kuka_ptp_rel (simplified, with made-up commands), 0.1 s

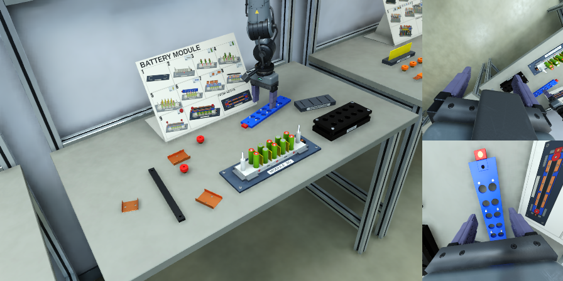R joints -8 82 -77 93 -4 -11 -65, 55 -540 55, -1 0 -100, -44 -90 0, 70. L joints 115 -8 -125 114 -46 9 -152, 318 -39 348, 0 0 -100, 0 -100 0, 94. Torso joints 709. Base. Camera 1215 -317 747, -75 -30 -59, -31 95 -8

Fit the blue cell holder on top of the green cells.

R: PTP_REL {A1 0.11, A2 -0.44, A3 0.06, A4 -0.62, A5 -0.15, A6 0.19, A7 -0.09}
